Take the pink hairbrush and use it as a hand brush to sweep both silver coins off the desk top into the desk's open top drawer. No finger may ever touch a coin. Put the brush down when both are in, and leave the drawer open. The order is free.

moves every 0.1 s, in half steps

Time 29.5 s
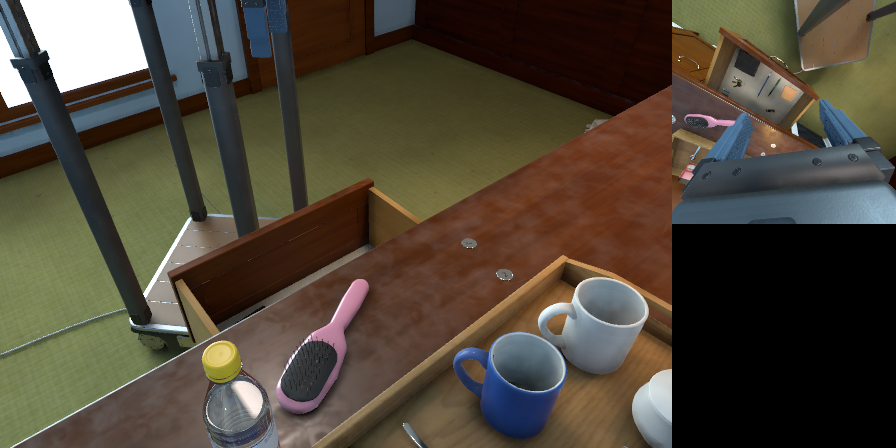C539 R469572454499600499515501599094e554527481

R498498501500500500470
R507506490500508496500
R519518474499522487500
R533532455496540480500
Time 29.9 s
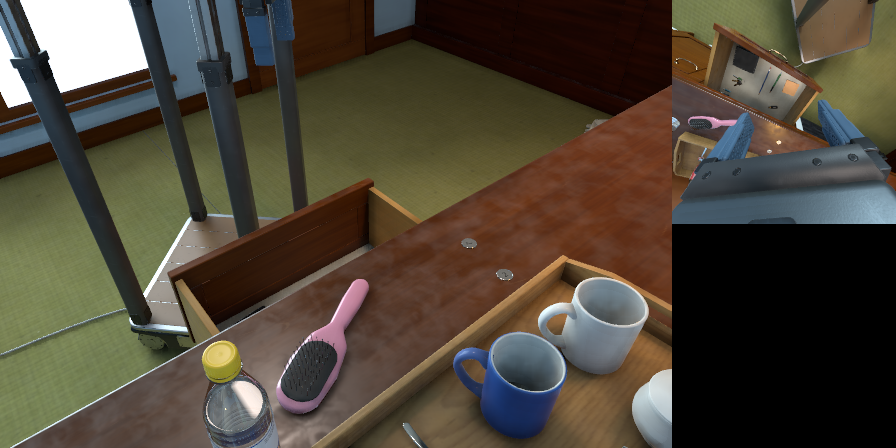C539 R472575450505600499526500596086e553528480

R547546432489556474500
R554554420484562472500
R554556418481564471500
R552556414477566473500
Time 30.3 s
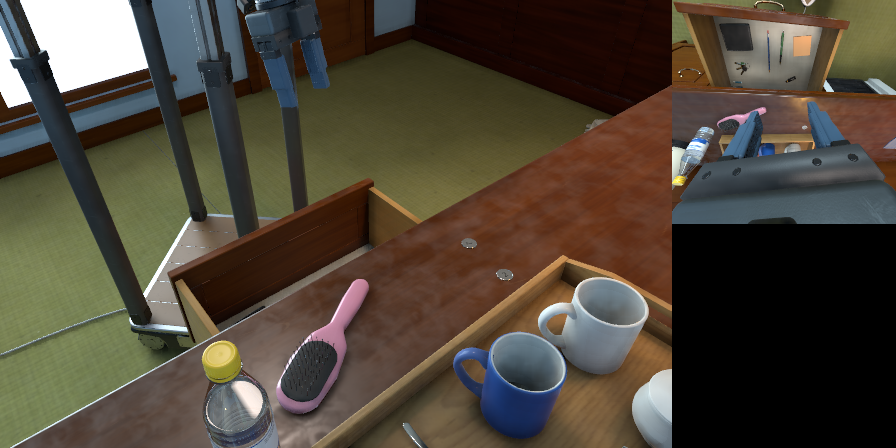C539 R484588432521596481567500574064e553533479

R551556412473568477500
R547554414470566482500
R545554413469566485500
R542556412467568488500
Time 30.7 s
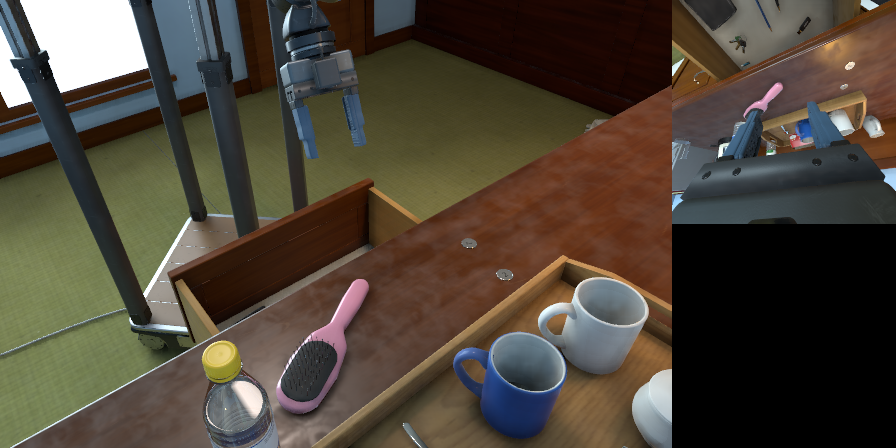C539 R495600413517586451594500533064e561539484

R537558414465568494500
R528564418464566498500
R518568422464564503500
R506574434467558505500
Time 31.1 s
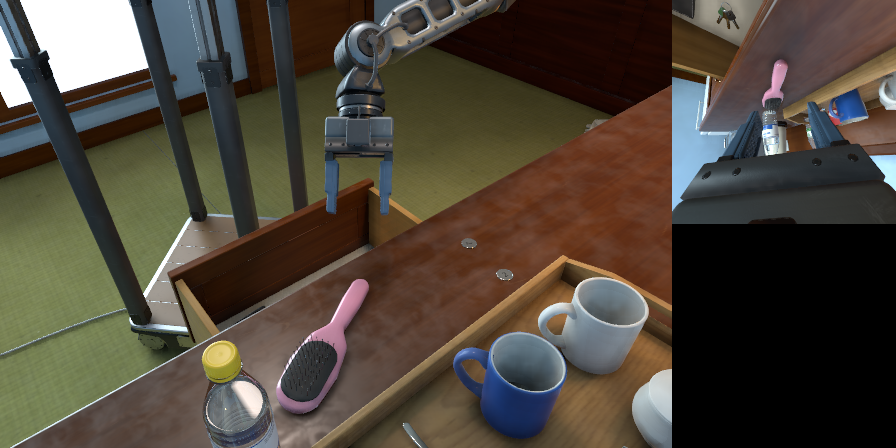C539 R501615395490570430599500486064e573554493

R492580447473550508500
R483572462479538507500
R484556474485528506500
R488532488491516504500
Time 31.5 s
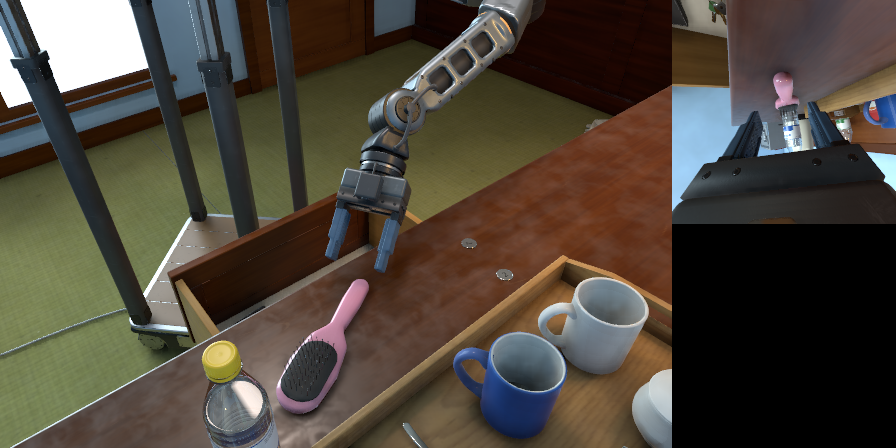C539 R499630387468560426592500461064e574568495

hold
R496498502498502501500
hold
hold
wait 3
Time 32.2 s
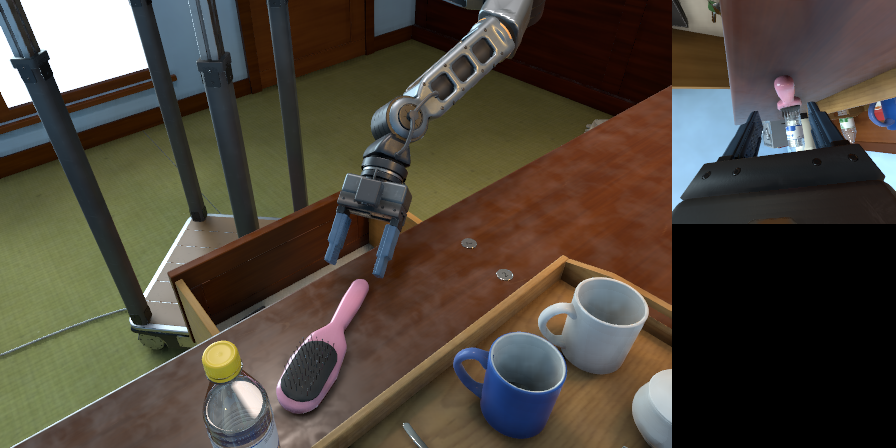C539 R499631387467559426591500459064e574570495

R496494502
R496492502
hold
hold
hold
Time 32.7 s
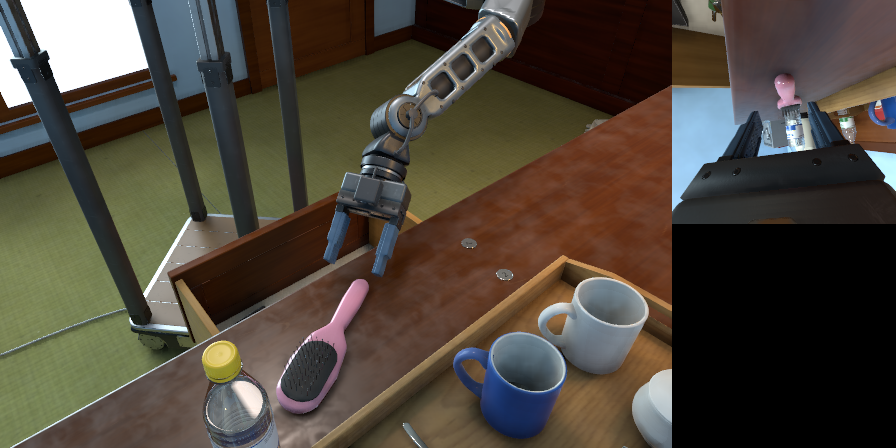C539 R498630387467559426591500459064e574569495

R496506486
R495516474
R493528468500502500500
R492534473
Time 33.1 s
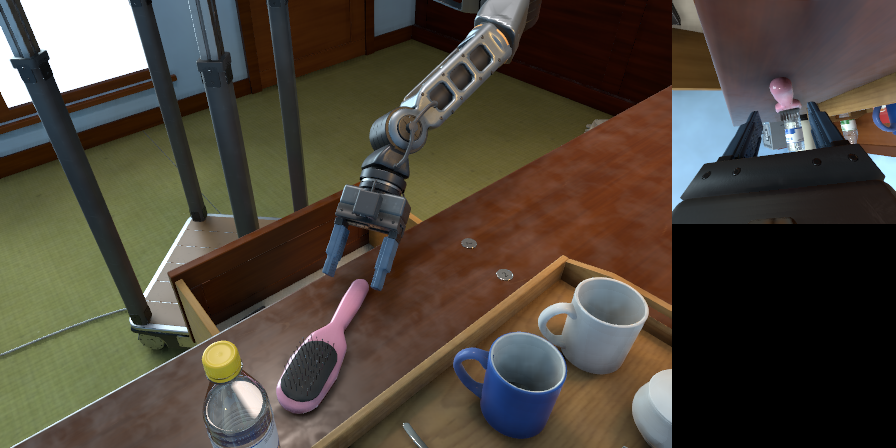C539 R498634382466559426591500459064e570571492

R492530482
R495520489
R498508496
hold
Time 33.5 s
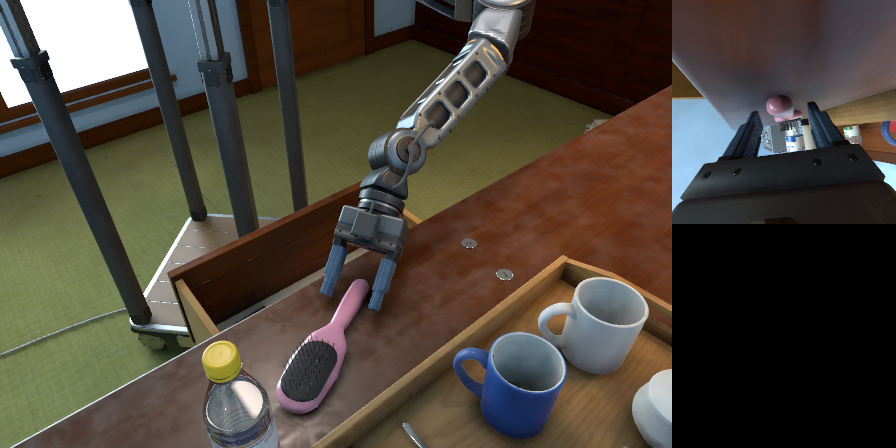C539 R497640379466559427591500458064e568574489

R499496503
R499496503500500500460
R498496501500500500460
R498496501500500500460
hold
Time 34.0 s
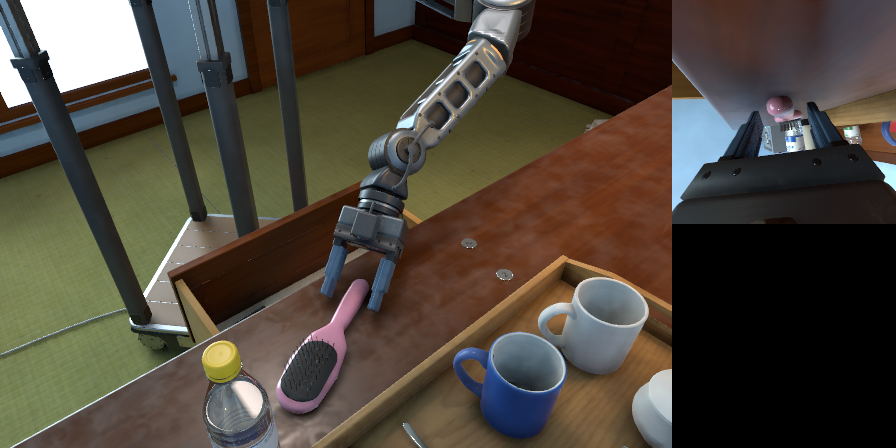C539 R497640379466559427591500458058e568574489

R499496503500500500460
R499496503500500500460
R498496501500500500460
R498496501500500500465
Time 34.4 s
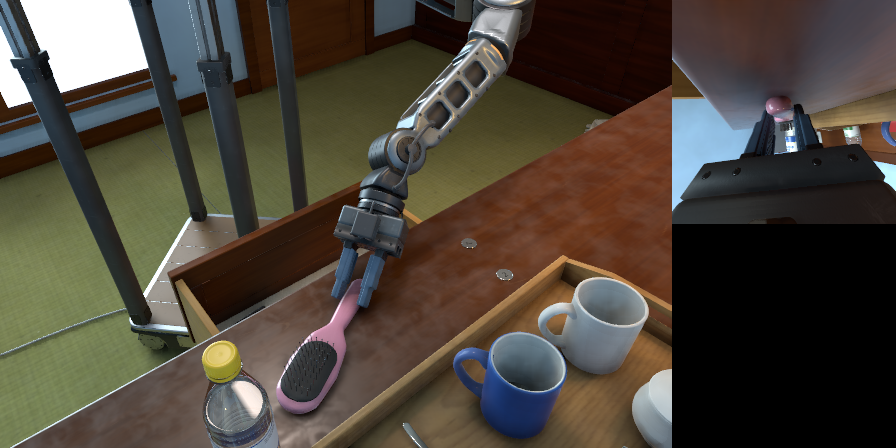C539 R497640379466559427591501458029e568574489

hold
hold
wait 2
R499478503497500499500
R502456504498496501500
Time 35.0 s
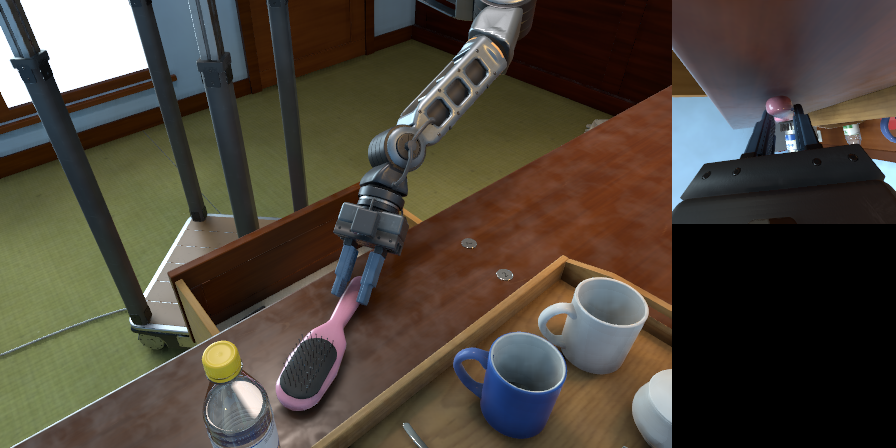C539 R497637379466559426591500459028e568574490

R505438511506480513500
R511430519512460527500
R514436527512446536500
R517450530510438544500
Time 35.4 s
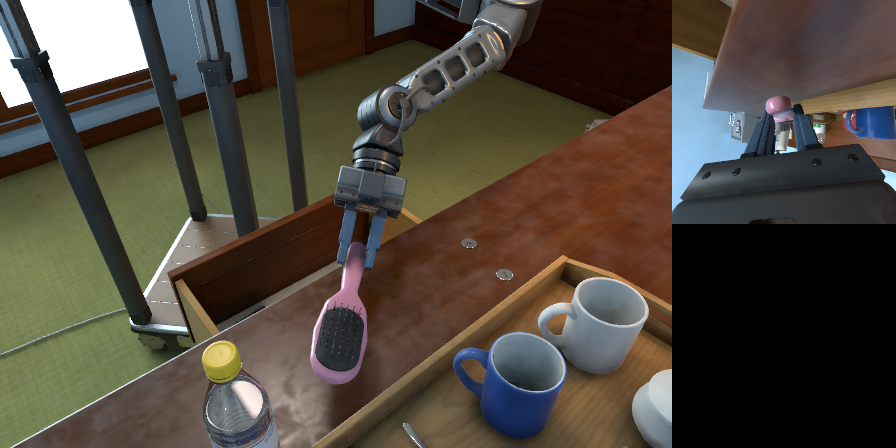C539 R500624384478559422597523490028e572577495

R518456531509434546500
R518458531507434547500
R520458531505434546500
R521460532503434547500
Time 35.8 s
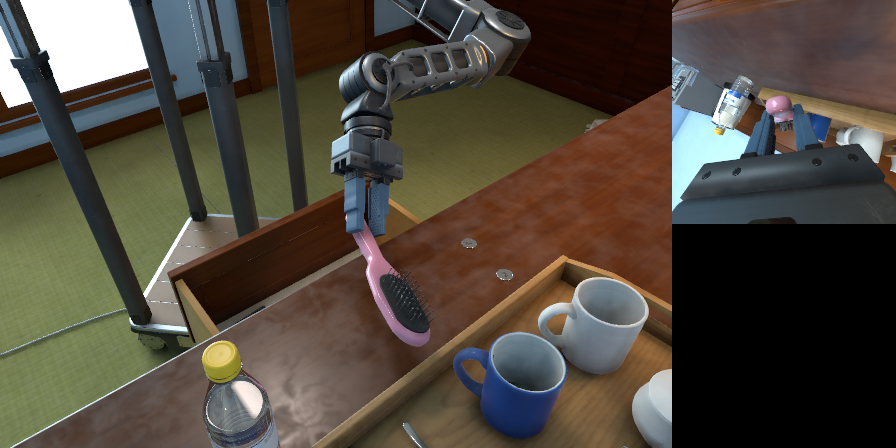C539 R505616390497559419575554537028e570594500

R518460531498436546500
R519462529496436545500
R522462530494434546500
R523466527491434545500e479512487
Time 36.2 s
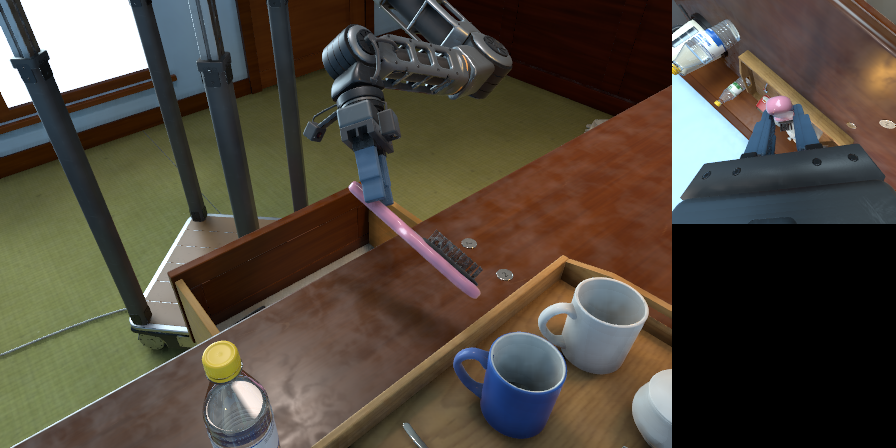C539 R510608397516559421527575561028e563605500

R525470526489434544500e502470480
R526470524486434543500e513446475
R527472521483436542500e516440476
R530474519481436541500e514436477
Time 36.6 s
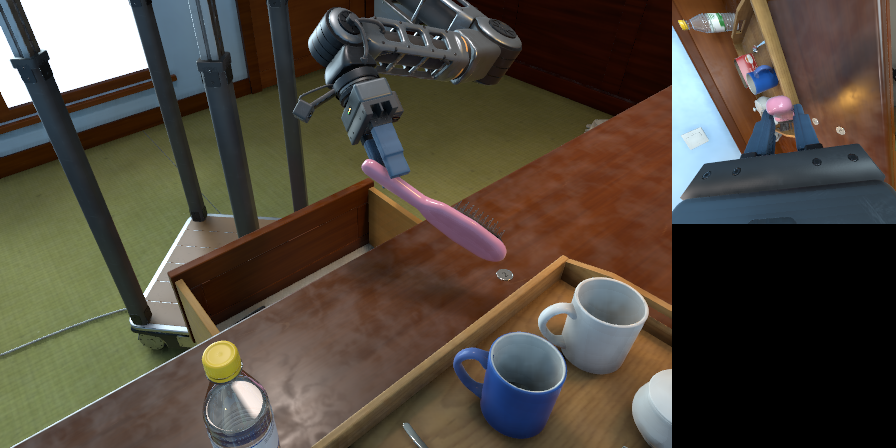C539 R516603402535558427471581551028e565596496

R532476519479434542500e513436479
R534476518476434541500e508436479
R535478515473434538500e506436480
R534480513472436536500e505438482
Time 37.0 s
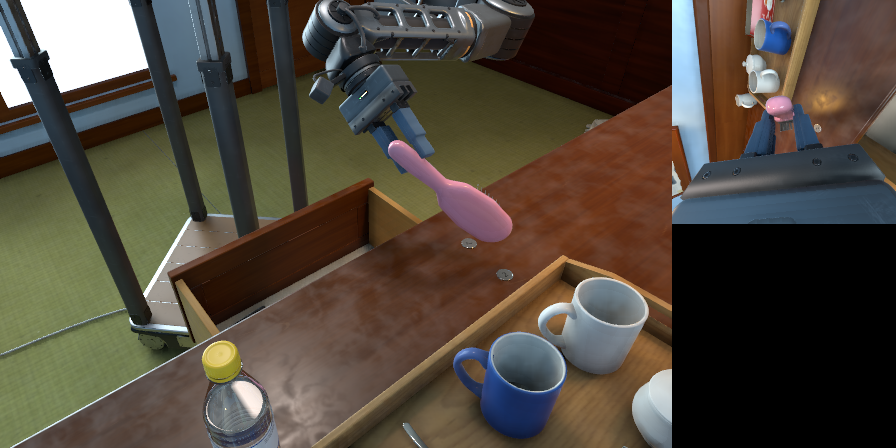C539 R524598406551558437431572511028e567582492

R536482513470436535500e504438485
R540484511467434534500e503440488
R541486508463434531500e501438488
R539486509463434529500e496436486
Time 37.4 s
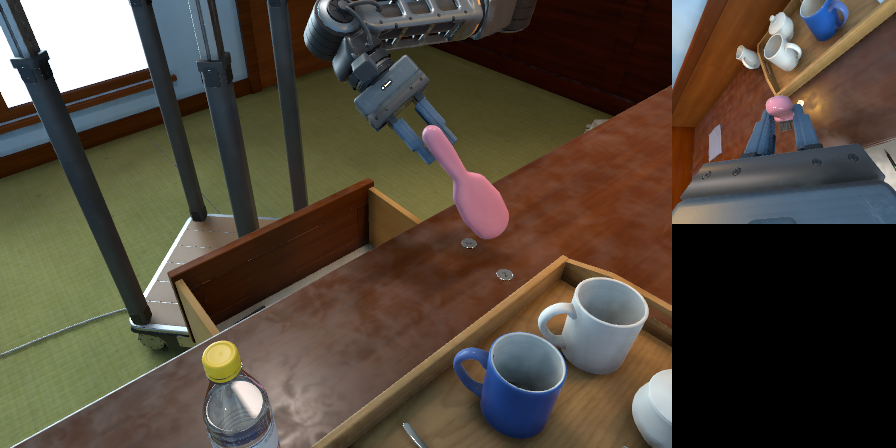C539 R532596408564558450423549458028e568569489

R539486509462434528500e494436487
R539486509460434524500
R539486509459434522500
R537488510459436520500
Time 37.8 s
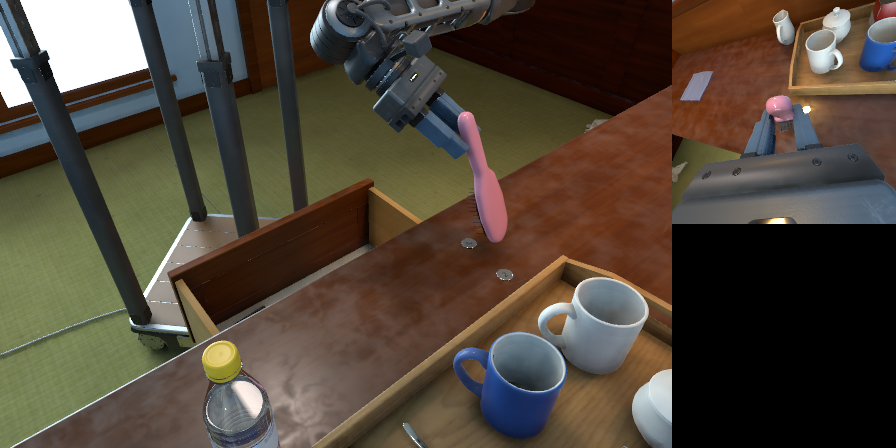C539 R541594409574559468450517415028e567561486

R530486509464448513500e490408493
R520490506475462509500e489424494
R511490504486480504500e492460497
hold
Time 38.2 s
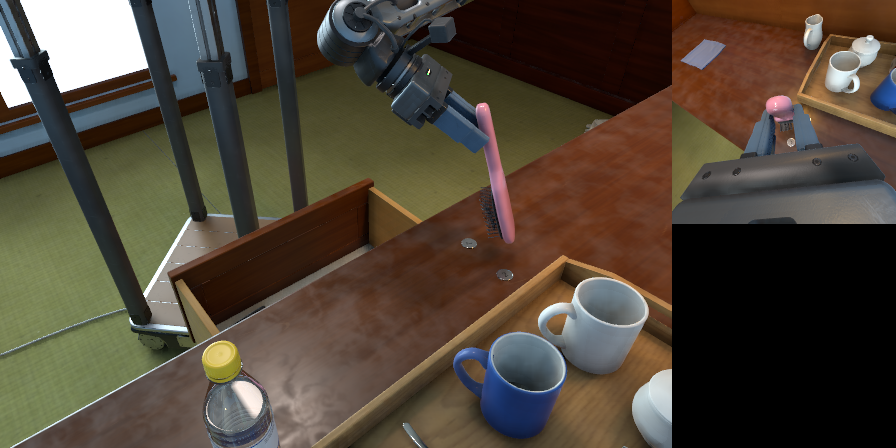C539 R545593410578558476471500404028e565547485

hold
hold
hold
R495518513500500500500e500500500
R490540522501500502500e501492502
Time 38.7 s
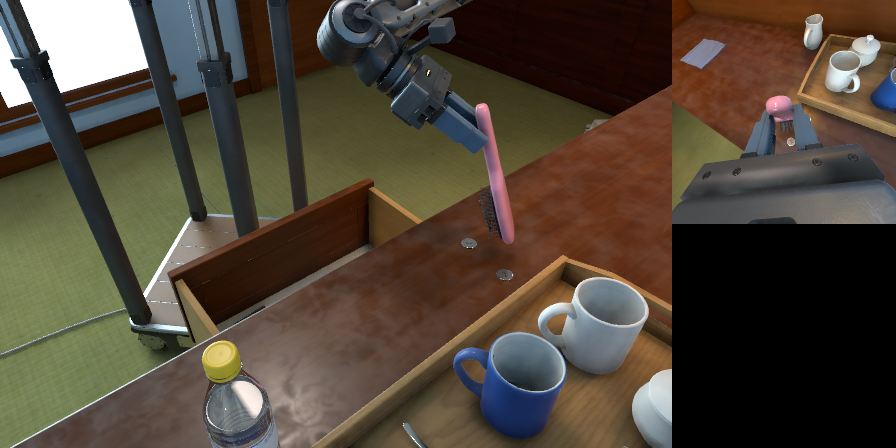C539 R545595411577559476471500404028e565547485

R467544525502500504500e484482489
R443540525502500505500e468476477
R432538523502500505500e456474469
R433544523503500507500e454474470
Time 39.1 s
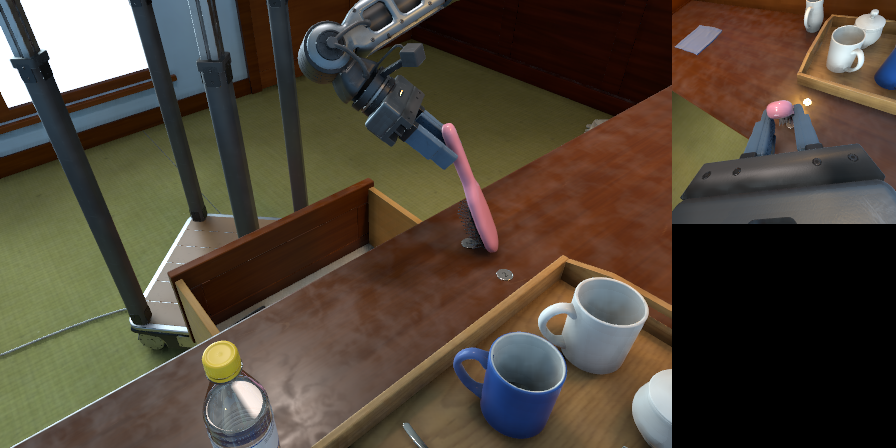C539 R534604416576560476470500405028e559542481

R440542522503500507500e456474474
R440538522504500509500e455472476
R445526520e462476482
R450510520e469488485
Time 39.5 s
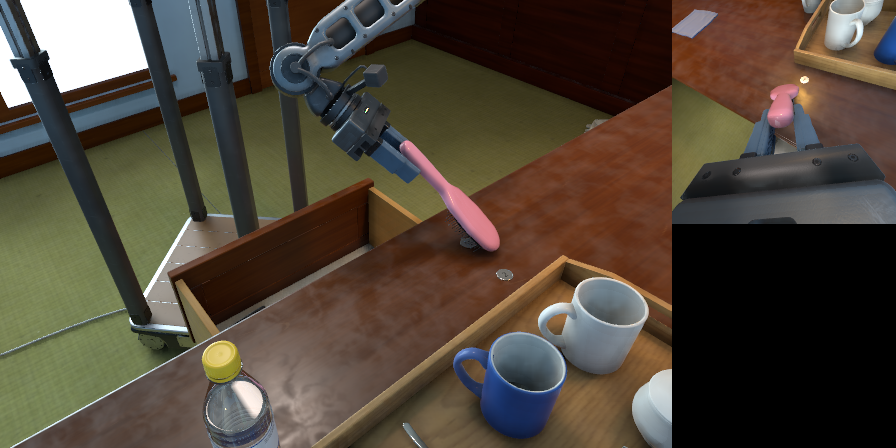C539 R523611420575562477470500404028e548535475

R438502523
R425500524e456492480
R420500526e442482477
R420500526e445490478
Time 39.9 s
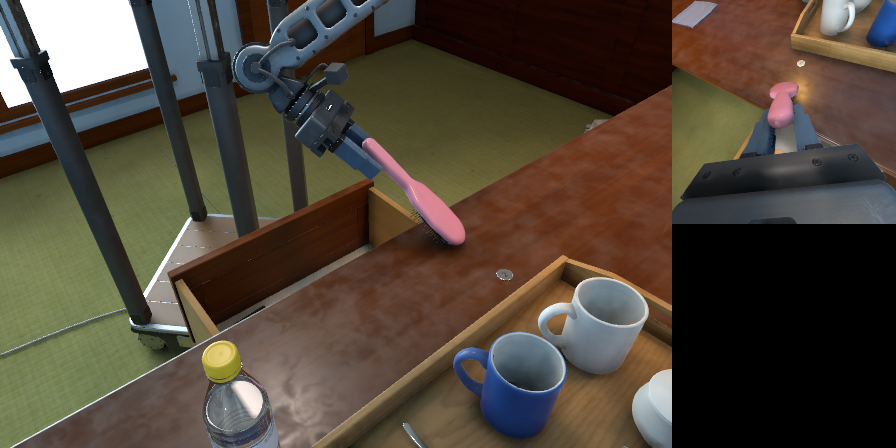C539 R508612424574563477470500404028e537533470

R422500527
R422498527e444498481
R422498525502500504500e434486483
R425498524e442492486
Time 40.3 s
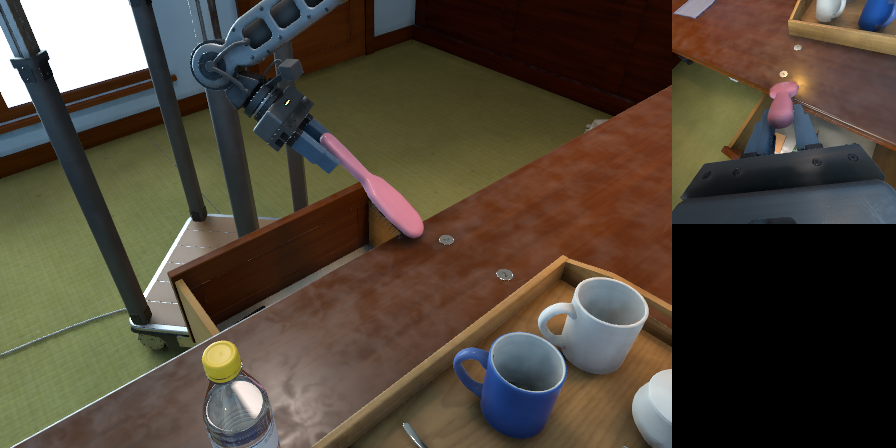C539 R491612429574563477471500404028e524532465

R451498517
R483494505
R498478501
R505462498
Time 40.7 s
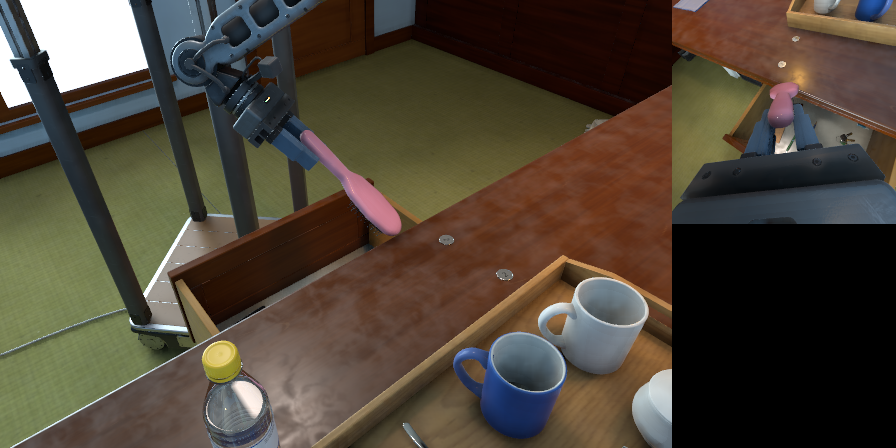C539 R485611431573565478471500404028e519531464

R527458486499496498500
R548464475499492498500
R562474466499490498500
R567482464499490498500
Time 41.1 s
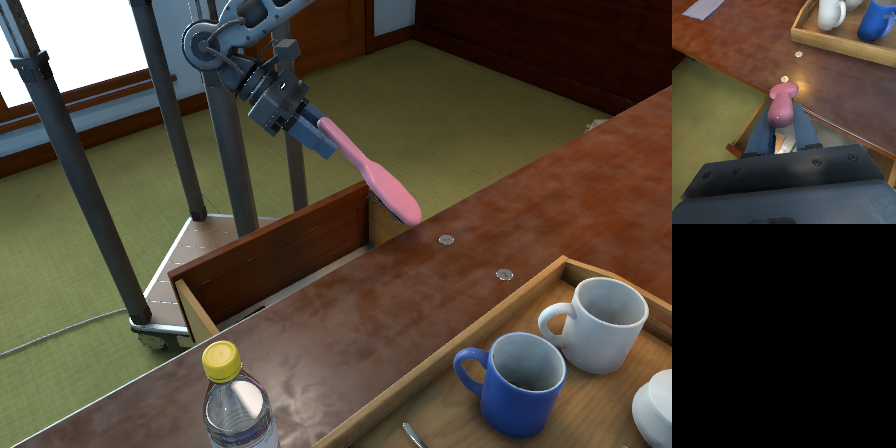C539 R495604426574564481475500403028e526526468

R569488463499490498500
R568490461499490498500
R568494461499490498500
R570498461499490498500
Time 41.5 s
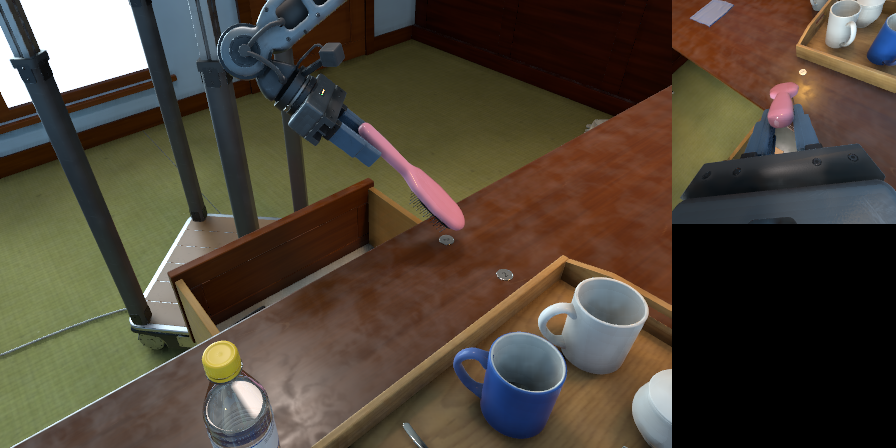C539 R510602417576564487483500401028e533526470

R571500462499490498500
R567500464499490498500
R553500470499492498500
R537500480497496499500
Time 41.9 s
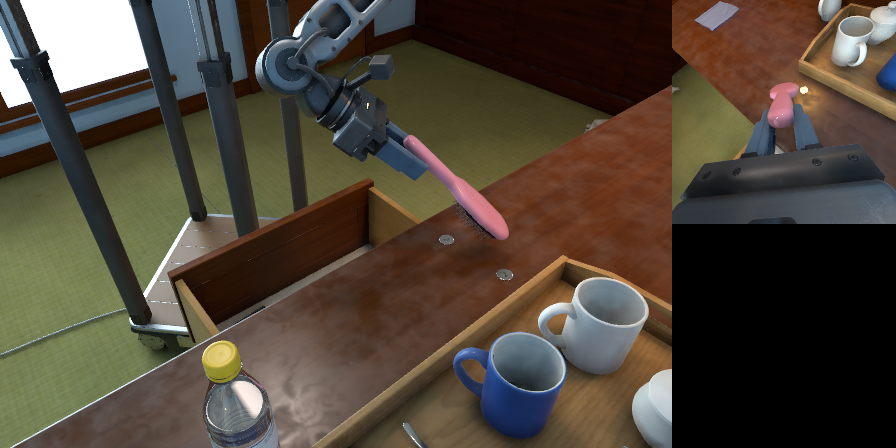C539 R525603410577563493491501400028e538529471

R518496490
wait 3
R499496503
hold
hold
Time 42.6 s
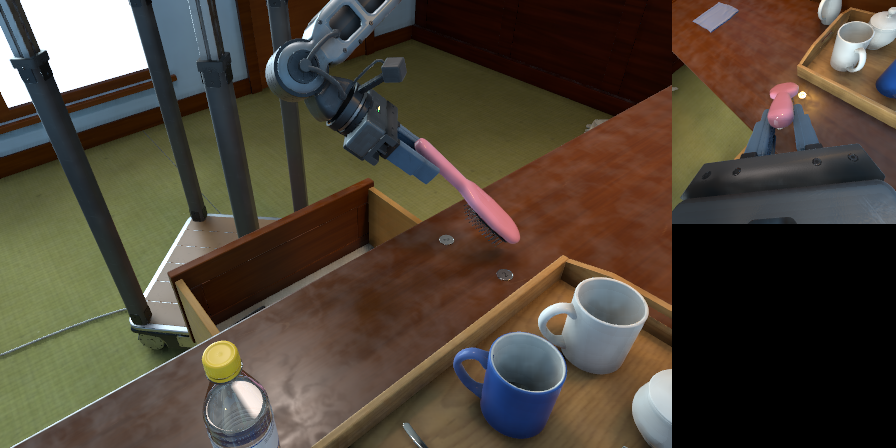C539 R528603408577563493491500400028e539529472

hold
R504500489501498497500
R512504473
R519510454
